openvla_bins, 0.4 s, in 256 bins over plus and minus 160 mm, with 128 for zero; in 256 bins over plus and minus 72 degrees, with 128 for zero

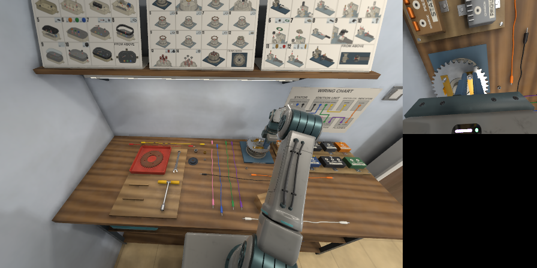R 405 76 912, 0 75 66, -12 65 -75, 12. Base. Head 2 41. Camera 760, 0 -75 -66

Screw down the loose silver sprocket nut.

128 128 128 128 192 183 0 128 128 128 128 128
